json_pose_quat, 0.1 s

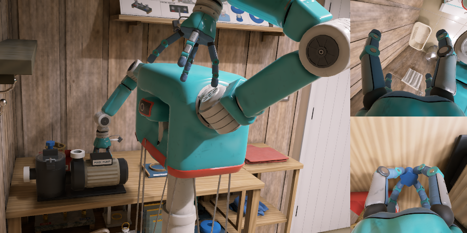R 154 -606 70, -1 -1 -100, 75 67 -2, 29, tips 0 -21 122, 22 0 122, 0 22 122, -21 0 122. L 175 329 634, 40 14 -91, -43 -84 -32, 126, tips 0 73 123, 73 0 123, 0 -73 123, -73 0 123. Base. Camera 485 1003 709, -39 -89 -23, -92 39 6
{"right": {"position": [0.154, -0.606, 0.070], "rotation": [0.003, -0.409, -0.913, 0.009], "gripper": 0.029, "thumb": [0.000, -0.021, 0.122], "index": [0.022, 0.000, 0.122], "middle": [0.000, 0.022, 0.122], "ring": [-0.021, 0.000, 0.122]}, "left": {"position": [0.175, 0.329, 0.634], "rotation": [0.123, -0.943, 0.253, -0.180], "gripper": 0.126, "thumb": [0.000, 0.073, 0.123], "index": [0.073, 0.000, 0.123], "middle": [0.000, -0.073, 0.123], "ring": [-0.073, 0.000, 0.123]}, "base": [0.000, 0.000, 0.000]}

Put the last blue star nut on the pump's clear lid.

{"right": {"position": [0.182, -0.598, 0.115], "rotation": [0.009, -0.292, -0.954, 0.060], "gripper": 0.014, "thumb": [0.000, 0.001, 0.110], "index": [-0.010, 0.000, 0.102], "middle": [0.000, -0.011, 0.101], "ring": [0.010, 0.000, 0.101]}, "left": {"position": [0.176, 0.329, 0.633]}}
